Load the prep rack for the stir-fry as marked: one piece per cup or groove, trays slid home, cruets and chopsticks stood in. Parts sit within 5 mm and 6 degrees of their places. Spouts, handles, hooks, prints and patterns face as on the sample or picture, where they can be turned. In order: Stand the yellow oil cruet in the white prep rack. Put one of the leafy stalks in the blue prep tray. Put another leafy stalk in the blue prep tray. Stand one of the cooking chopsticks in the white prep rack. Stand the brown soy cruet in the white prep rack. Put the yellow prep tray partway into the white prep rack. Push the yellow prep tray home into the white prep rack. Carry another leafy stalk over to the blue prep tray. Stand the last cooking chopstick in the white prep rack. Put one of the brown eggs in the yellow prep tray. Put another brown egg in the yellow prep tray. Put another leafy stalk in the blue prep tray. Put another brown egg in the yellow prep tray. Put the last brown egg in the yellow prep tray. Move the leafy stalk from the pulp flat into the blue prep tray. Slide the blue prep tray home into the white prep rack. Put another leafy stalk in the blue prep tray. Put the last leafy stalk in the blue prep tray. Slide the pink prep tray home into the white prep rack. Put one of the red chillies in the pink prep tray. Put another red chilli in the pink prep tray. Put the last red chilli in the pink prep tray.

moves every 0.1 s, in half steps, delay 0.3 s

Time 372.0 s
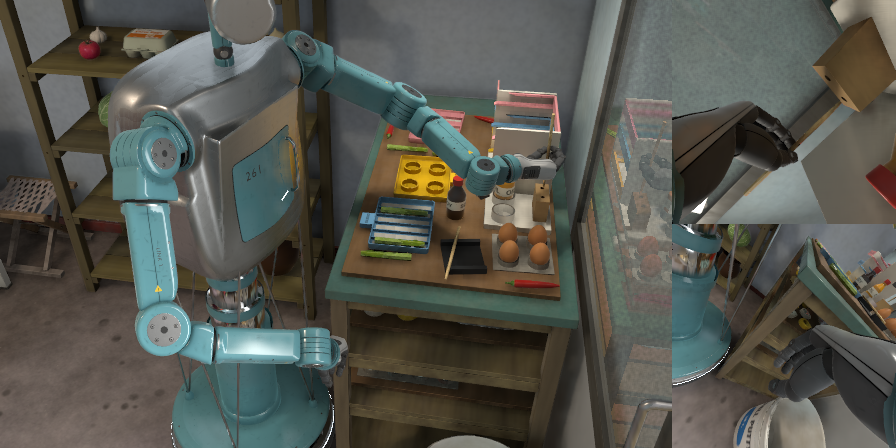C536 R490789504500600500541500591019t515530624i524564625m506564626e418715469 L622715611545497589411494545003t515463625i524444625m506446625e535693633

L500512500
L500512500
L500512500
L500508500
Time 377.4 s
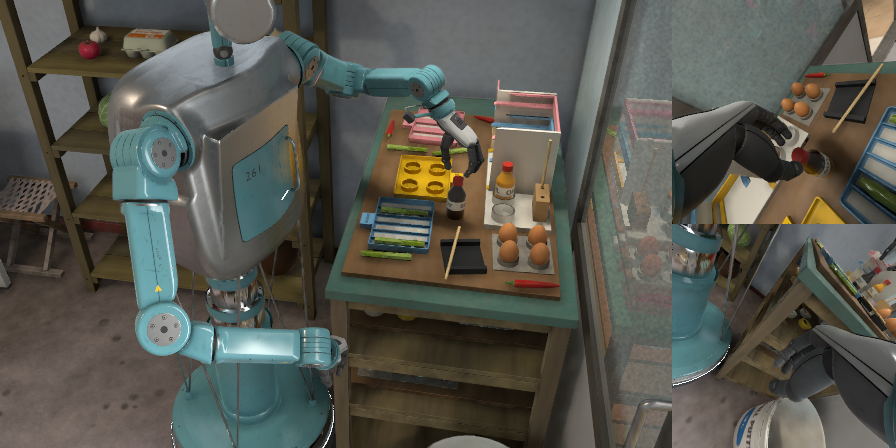C536 R490788504500600500541500591019t515530624i524564625m506564626e418715469 L569726612500600500416500554037t515479625i524427626m507427626e500694675

L502512501
L501524502
L501526502
L499522502t500496500i500504500m500504500
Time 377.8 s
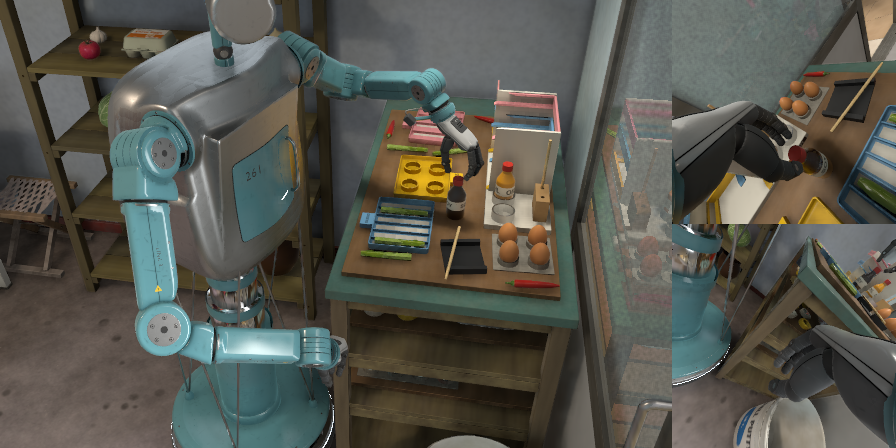C536 R490788504500600500541500591019t515530624i524564625m506564626e418715469 L569727612500600500415500553037t515479625i524427626m507427626e499696675

L500514500t500494500i500506500m500506500
Lt500494500i500506500m500506500
L501500498t500495500i500506500m500506500
Lt500495500i500506500m500506500
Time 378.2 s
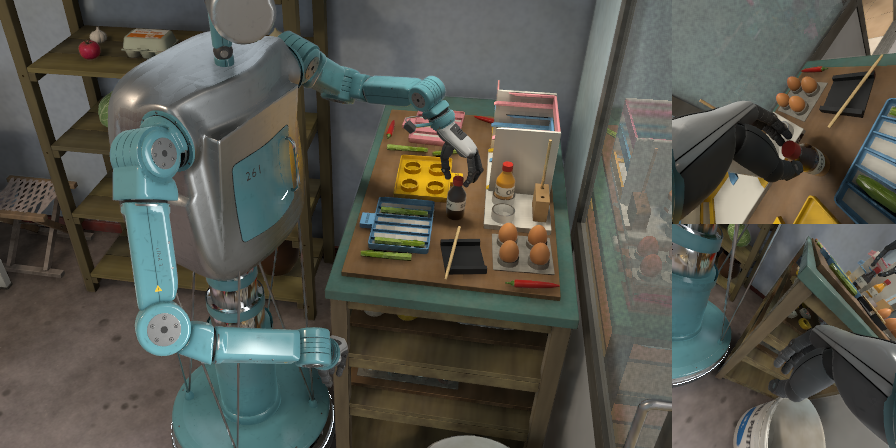C536 R490789504500600500541500591019t515530624i524564625m506564626e418715469 L569733612500600500415500553034t515478625i524429626m507429626e497697674

Lt500495500i500506500m500506500
Lt499500500
Lt500493498i499504499m500504498
Lt501485495i499506497m499506496
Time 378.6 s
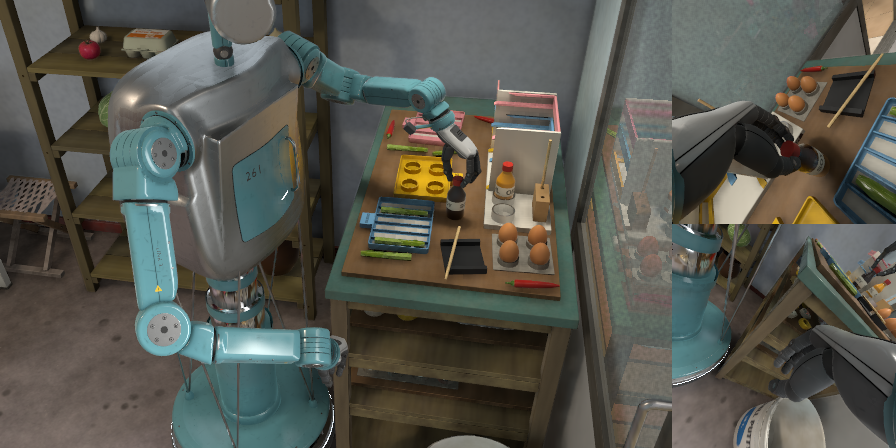C536 R490789504500600500541500591019t515530624i524564625m506564626e418715469 L569733612500600500415500553021t515472625i524435626m507436626e497698674

L500496500t502479494i498508497m499508496
L502476501t502481494
L511452499501498498500t502481494i498510497m500509496
L537444493501496498500
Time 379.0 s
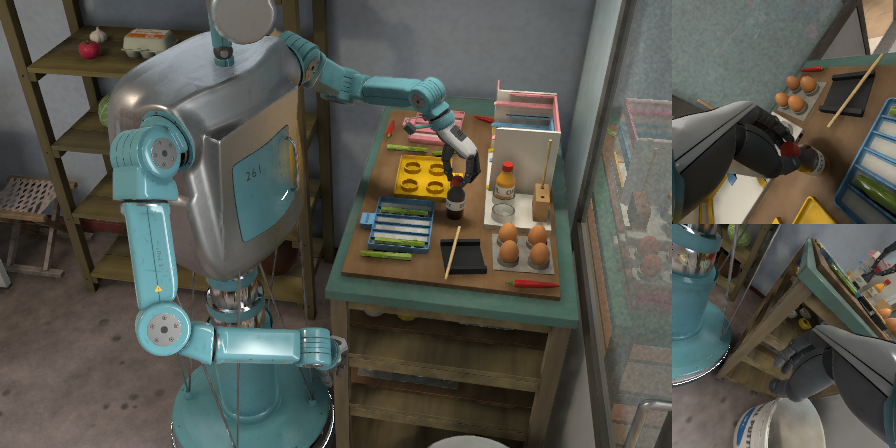C536 R490789504500600500541500591019t515530624i524564625m506564626e418715469 L569733612500600500415500553019t515471624i524437625m506438625e497698674

L566446485500494500500
L591454477500492500500
L599462471500492500500e585486446
L589480470500492500500
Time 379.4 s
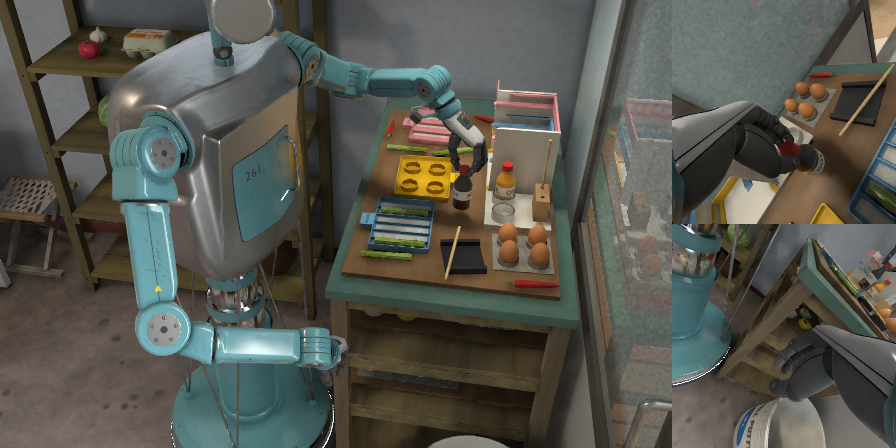C536 R490788504500600500541500591019t515530624i524564625m506564626e418715469 L575724611500600500414500552018t515470624i523437626m506438625e502694674

L570502469500494500500
L543520480501496498500
L518530495
L504522501
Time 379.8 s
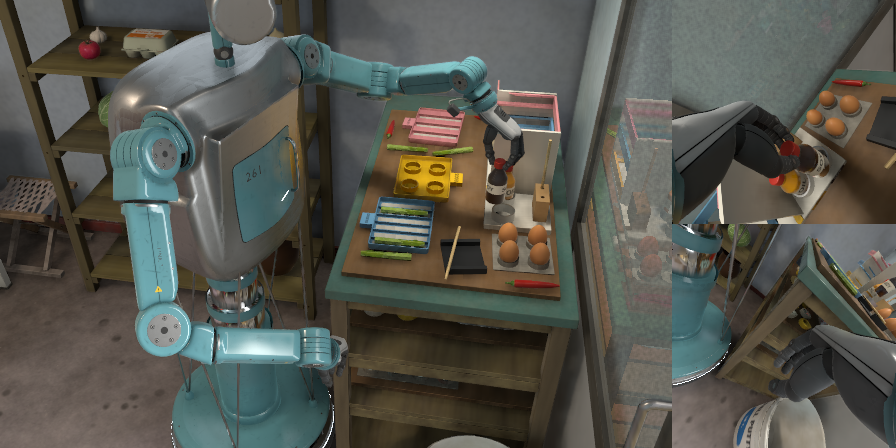C536 R490789504500600500541500591019t515530624i524564625m506564626e418716469 L594718605499600500411499546018t515470624i523437626m506438625e520691664

R500500500 L500508500
hold
hold
hold
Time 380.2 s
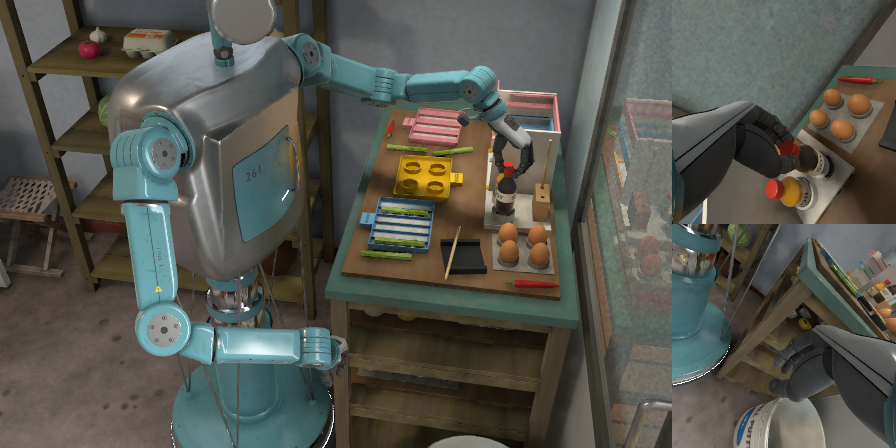C536 R490788504500600500541500591019t515530624i524564625m506564626e418715469 L598722604500600501411500545018t515470624i523437626m506438625e522693659

hold
L498500499498500499500
L496500499
L496504499
L498508499
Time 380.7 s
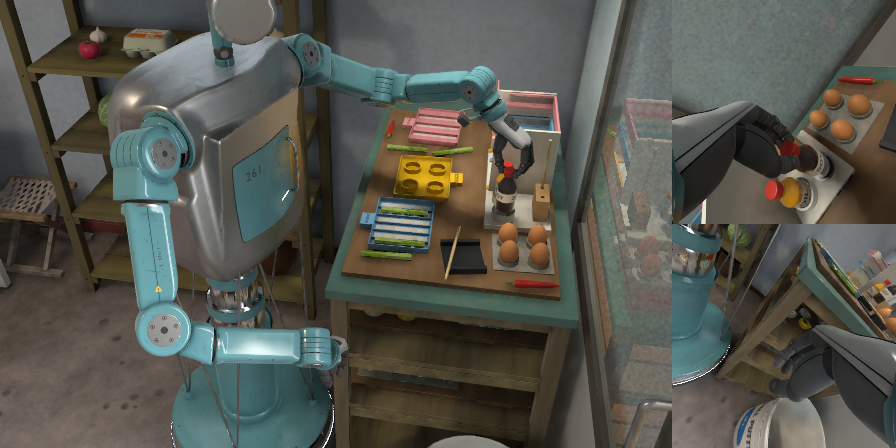C536 R490789504500600500541500591019t515530624i524564625m506564626e418715469 L598722604500600501411500545018t515470624i523437626m506438625e522693658

L500510500
L500510500
L500510500
L500510500
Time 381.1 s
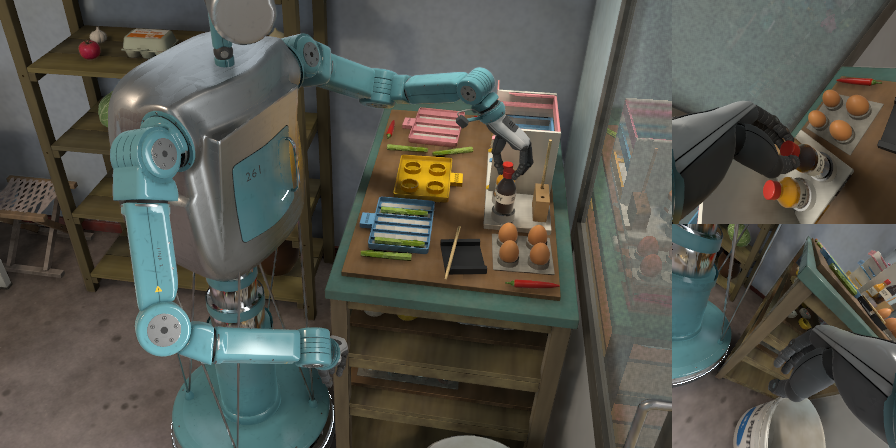C536 R490789504500600500541500591019t515530624i524564625m506564626e418715469 L597723603501600500411501545018t515470624i523437626m506438625e522694659

L500508500
L500508500
L500510500
L500510500
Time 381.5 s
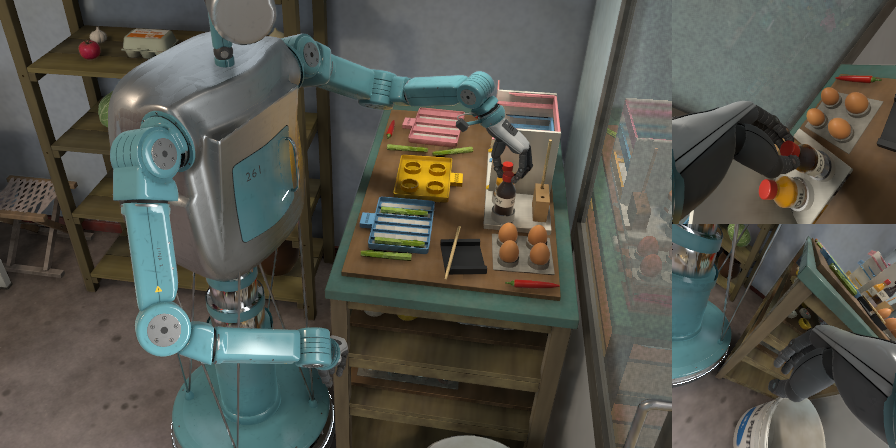C536 R490789504500600500541500591019t515530624i524564625m506564626e418715469 L598725603500600500411500545018t515470624i523437626m506438625e521694659

L500508500
L500508500
hold
hold
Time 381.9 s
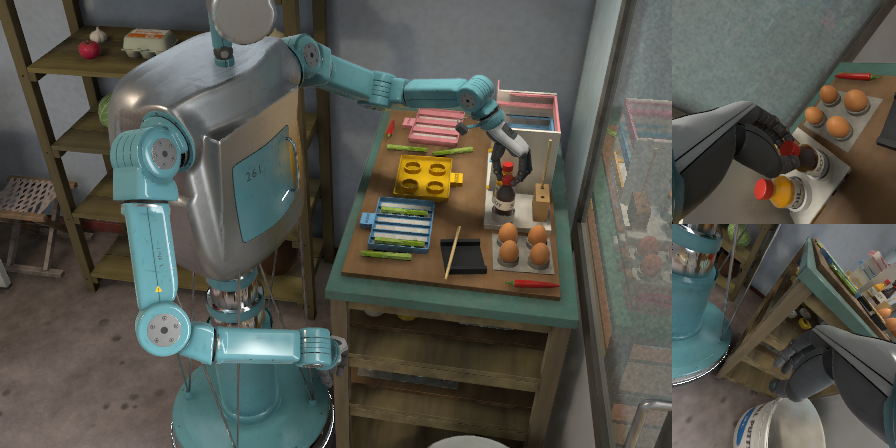C536 R490789504500600500541500591019t515530624i524564625m506564626e418715469 L598728603500600500411500545018t515470624i523437626m506438625e521695659

hold
L500500500t501491498i500505499m500505499
Lt499500500i500501500m500501500
Lt500501500i500499500m500499500
Lt500501500i499498500m500498500
